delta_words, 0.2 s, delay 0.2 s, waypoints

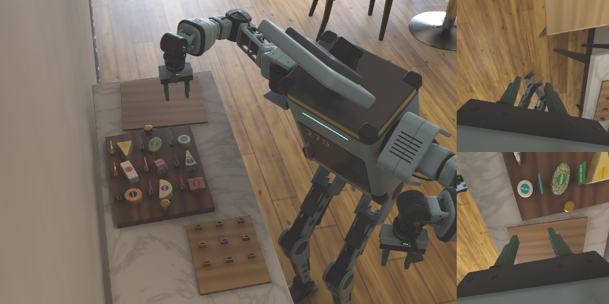R -168 1273 1665, 0 100 0, -97 0 -24, 59. L 450 1260 939, 0 100 0, -99 0 16, 48. Base. Camera 1441, 1 68 73, 100 -1 0

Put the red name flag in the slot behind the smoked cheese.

R left 7 up 11 away 60 tipaway 1 L right 0 tipaway 0 B500500500
